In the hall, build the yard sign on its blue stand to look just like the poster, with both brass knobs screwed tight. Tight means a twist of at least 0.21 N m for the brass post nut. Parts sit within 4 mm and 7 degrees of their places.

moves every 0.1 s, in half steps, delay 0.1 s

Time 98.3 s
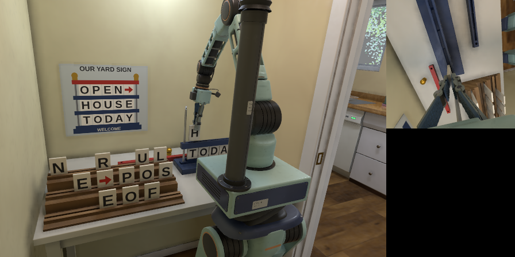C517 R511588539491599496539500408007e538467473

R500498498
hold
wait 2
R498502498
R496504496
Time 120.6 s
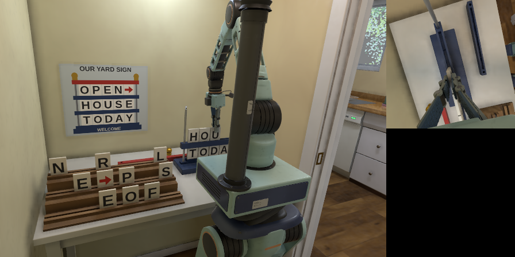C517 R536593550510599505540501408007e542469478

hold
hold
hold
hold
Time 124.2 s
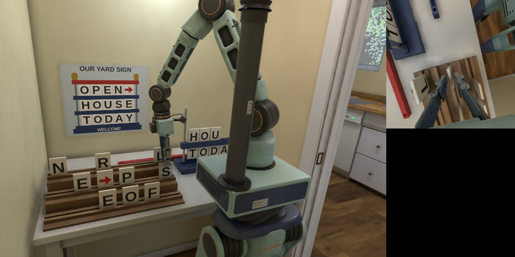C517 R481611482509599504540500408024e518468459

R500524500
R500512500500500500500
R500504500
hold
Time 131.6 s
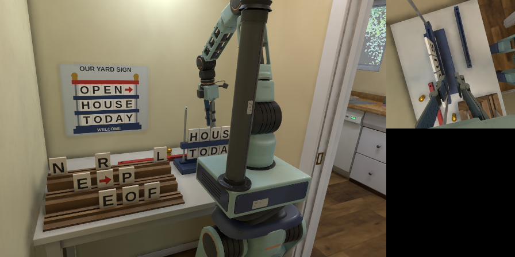C517 R523581528516598507540500408024e542460458

R415526415500500496500
R415526413502500496500
R415526413502500494500
R415526413502500494500
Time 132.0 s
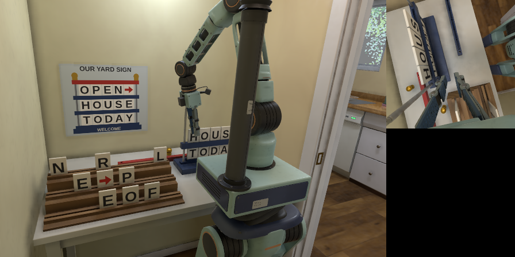C517 R507586511520598509540500408024e537461455

R413526415502500496500
R415524415502500496500
R417524415500500496500e440520492
R415526415500500496500
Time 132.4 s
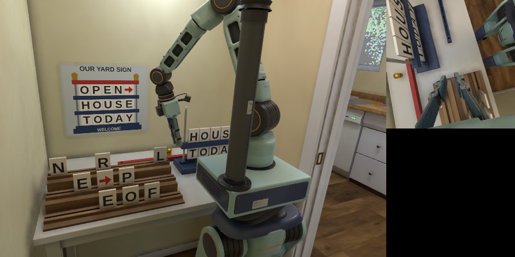C517 R486592489525596511540500408024e523464454

R415526415502500496500
R415526417502500496500
R415524415502500496500
R415526413502500496500
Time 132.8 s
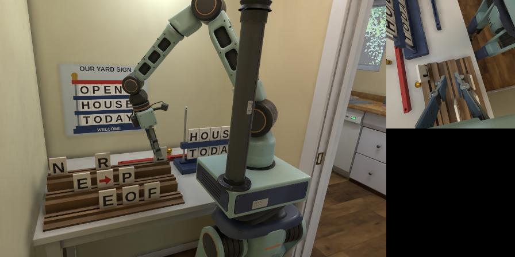C517 R467598470529595513540500408024e507472451

R417526417502500496500
R423524425502500496500
R433522434502500496500
R444520446
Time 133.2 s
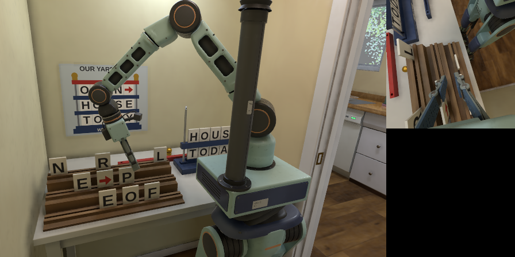C517 R450603452534593515540500408024e492483445

R450520456500500500500
R453524462
R453526462
R459522468
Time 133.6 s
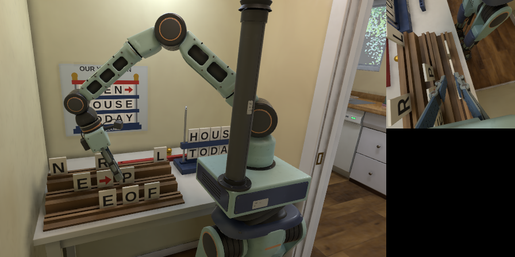C517 R440607443535593515540500408024e485490442

R469518477
R484512489
hold
hold
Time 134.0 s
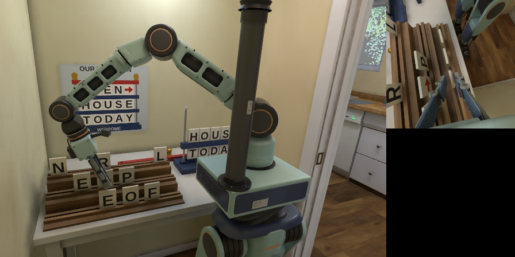C517 R433612438535593515540500408024e480497439

hold
hold
R498514500
R498528500
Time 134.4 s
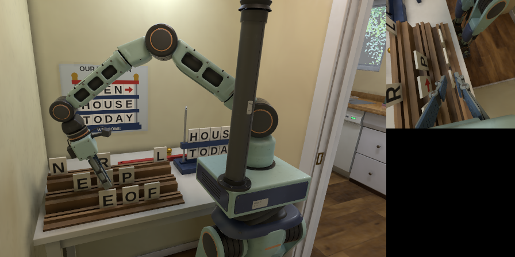C517 R433611438534593515540500408024e480496440

R498538498
R498540498
R498534500
R498526500
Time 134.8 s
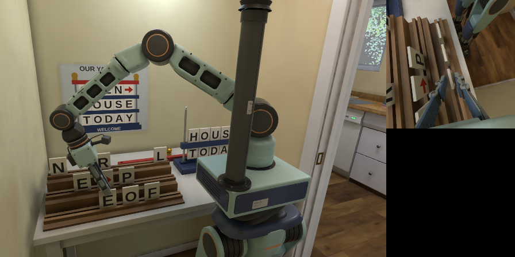C517 R433619438535593515540500408024e478501439

R500514498
R500504498
hold
R500500500500498500476
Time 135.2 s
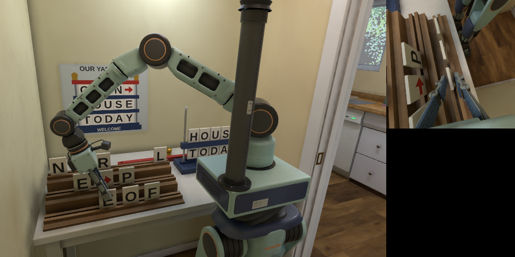C517 R433622438534593515540500408024e476503439

hold
R500500500500500500500
hold
hold
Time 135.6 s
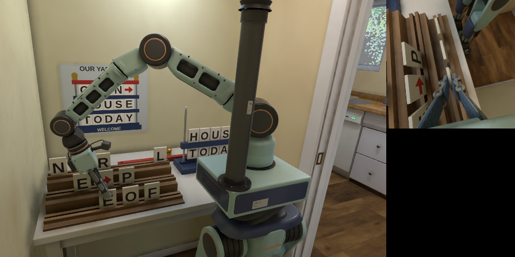C517 R433623438534593515540500408008e476503439

hold
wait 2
R500476500
R500448500
R500418500
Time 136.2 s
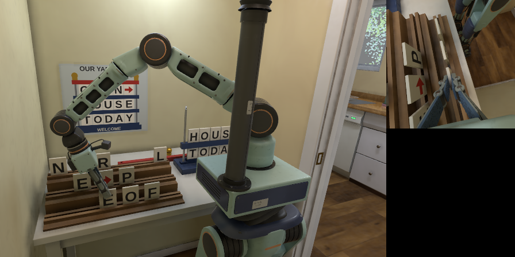C517 R433621438534593515540500408007e477502439

R504400502
R517392513
R535400531
R560430550
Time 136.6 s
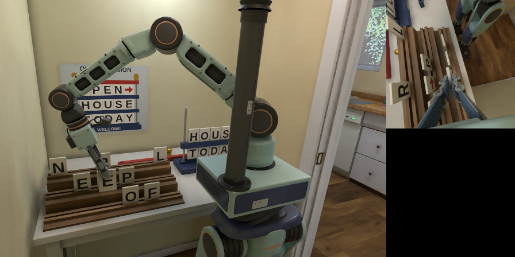C517 R434600439533593515540500409007e485490440

R583464567
R591486575
R593494577
R593498577
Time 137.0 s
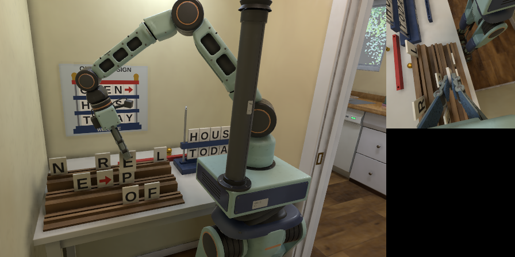C517 R453590455533593515540500409007e503474447

R595498576
R593498577
R593498577
R593498577
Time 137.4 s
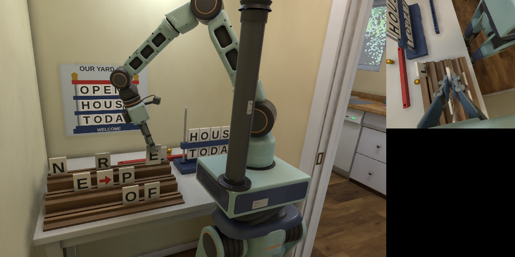C517 R471590470534593515540500408007e514468449

R593498575
R593498577
R591498575
R593498575
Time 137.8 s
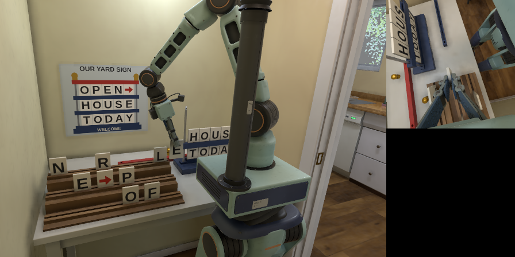C517 R494589489534593515540500408007e528462452

R593498575
R593498579
R591498577
R593498575
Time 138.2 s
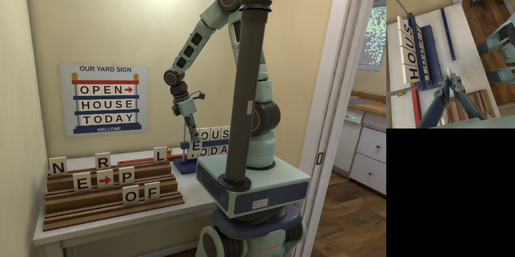C517 R514589506534593515540500408007e536461454

R595498576
R593498577
R591498577e507506526
R593498579
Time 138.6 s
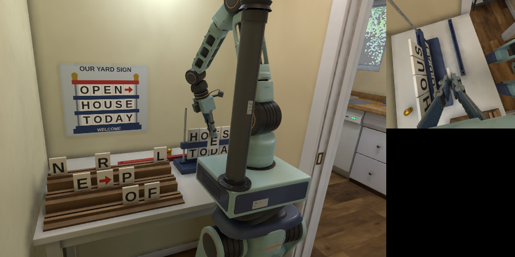C517 R535589523534593515540500408007e539461459

R593498579502500498500
R593498577
R587498577
R573498567
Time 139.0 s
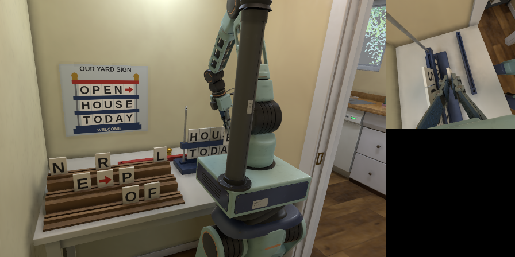C517 R553589538534593515540500408007e542463466

R554498562
R528496561502500500500
R506494562
R494494554
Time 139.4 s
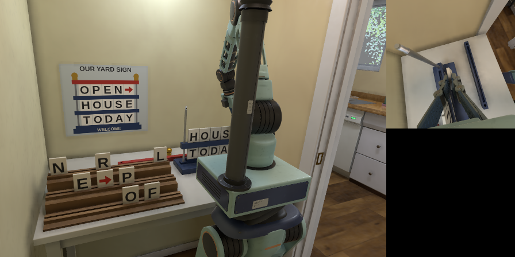C517 R565588553534593515540500408007e544467475

R490496540
R491496520
hold
R498500500
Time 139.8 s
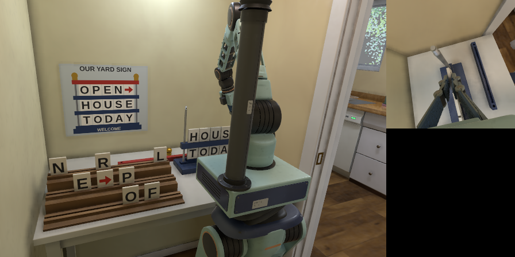C517 R564587562534593515540500408007e543470480

hold
hold
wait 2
R498502500
R496504500
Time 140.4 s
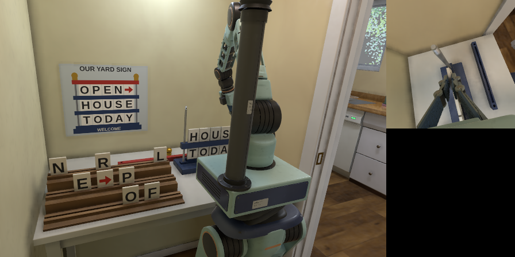C517 R564587562534593515540500408007e543470480

R494508498500502500500
R496510498
R498510500
R500510500
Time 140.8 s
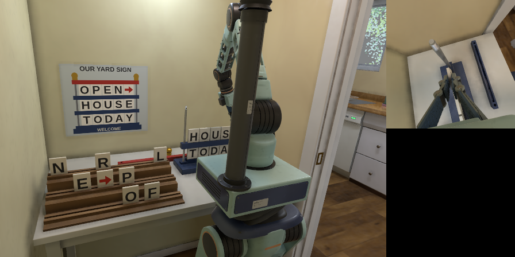C517 R563589561534593515539500408007e543471481

R502512502500500500500
R502512500
R500510500
R500500500
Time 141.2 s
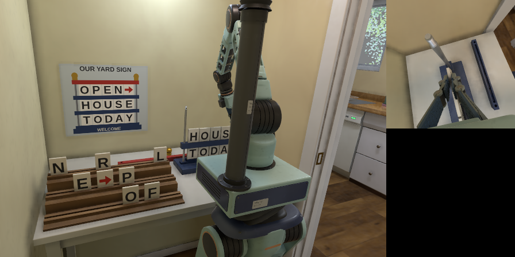C517 R563591561534593515539500408007e542472482

hold
hold
hold
hold
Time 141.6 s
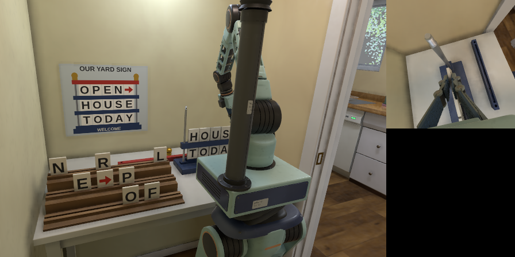C517 R563591561534593515539500408007e542472482

hold
R500500500500500500517
hold
hold
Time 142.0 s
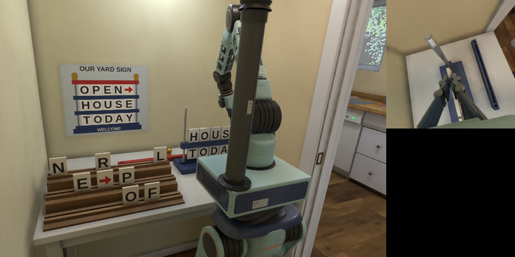C517 R563591561534593515539500408008e542471482

hold
hold
hold
R500480500
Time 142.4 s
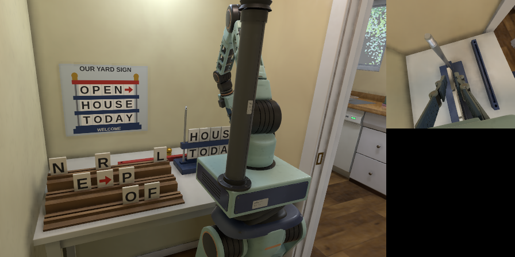C517 R563591561534593515539500408024e542471482

R500454500
R500426500
R504416494498500502514
R513452467496500508500
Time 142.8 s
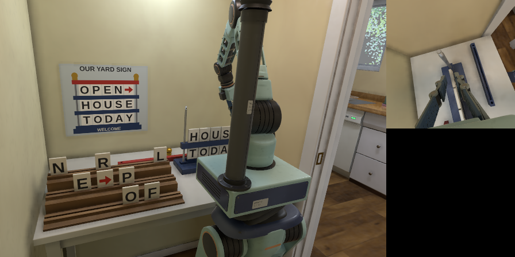C517 R563577561534593515539500408024e545467475

R524498443493502514500
R530546435491502518500
R528578437493500518500
R526594437493500516500
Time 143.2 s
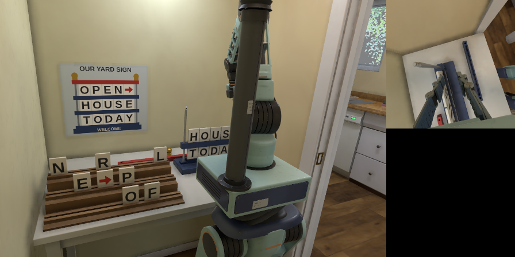C517 R569584548522597510539500408038e551464471

R524592437493502516500
R526592437493502518500
R526590437493502518500
R524586441493500516500
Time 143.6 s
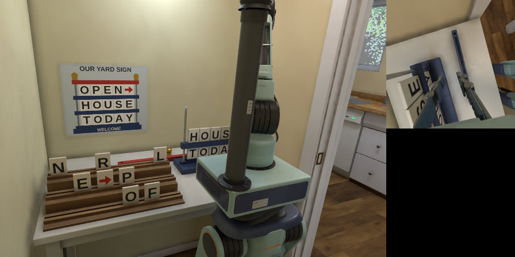C517 R574605534510599504538500407038e558467477

R522580445495500516500
R518570457496500512500
R513560469496500508500
R505548484
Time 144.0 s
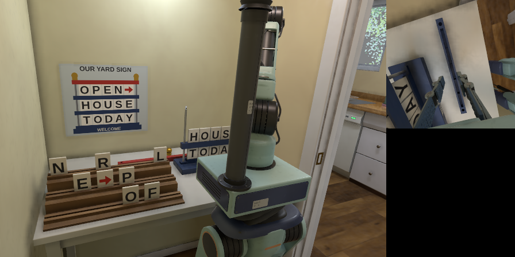C517 R578619526501600501538500407038e567471483

R502536496
R500520498
R500506500
hold
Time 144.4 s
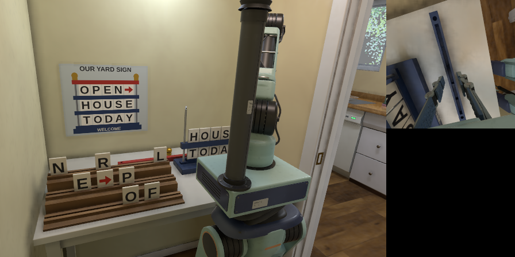C517 R579626524500600500538500407038e570476488

hold
hold
R500520500500502500500
R500540500500502502500
R500546502
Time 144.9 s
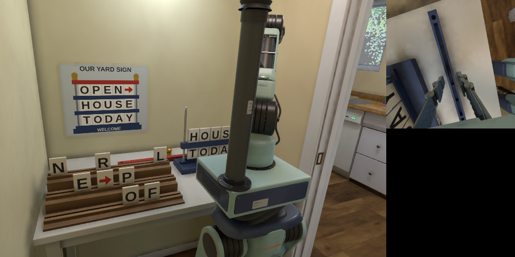C517 R579630524500600500537500407038e571479491

R500540502
R500526500
R500512500
hold
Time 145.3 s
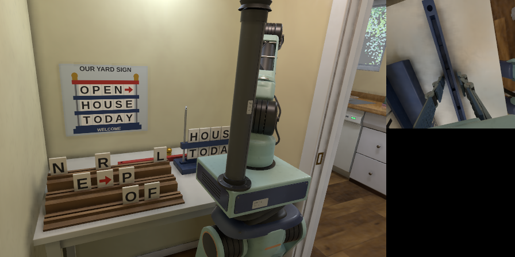C517 R579636525499600500537500407038e573483496

hold
R500500500500500500462
hold
hold
hold
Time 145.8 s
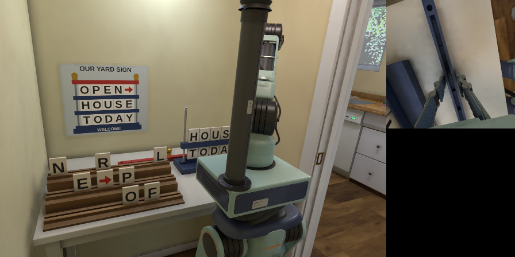C517 R579636525499600500537500407024e573483496

hold
hold
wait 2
R500476500
R500450500
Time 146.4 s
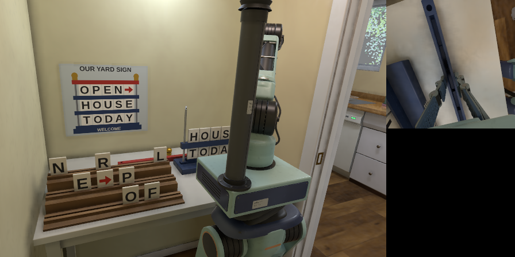C517 R579636524499600500537500407024e573483496

R492420504e472448447
R482400513
R469388523
R461392528
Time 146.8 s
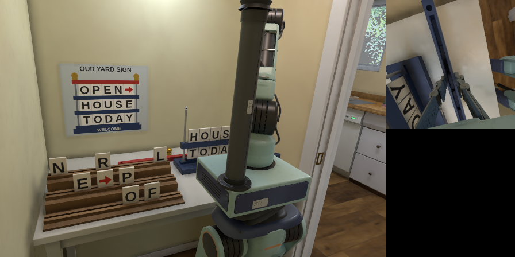C517 R576617526500600500537500407024e568473484

R455392532500498500500
R453390532
R455390530500498500500
R457392532
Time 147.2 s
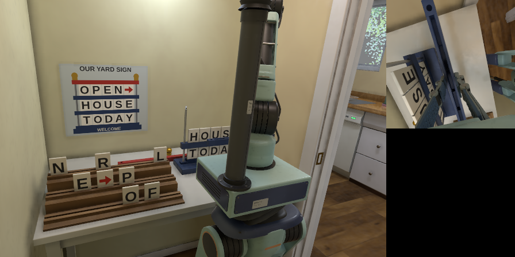C517 R566593533500600501538501407024e561464470

R457394532498498500500
R457394532
R463408525500498500500
R471426519
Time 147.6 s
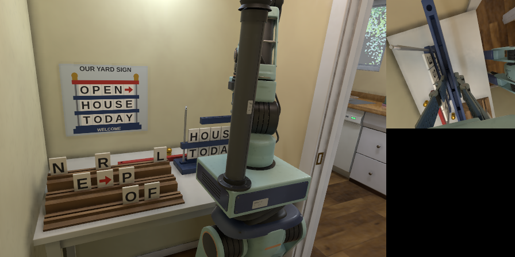C517 R557569539500600500539500408024e557460461

R475436515
R478442511
R482450509
R484460507
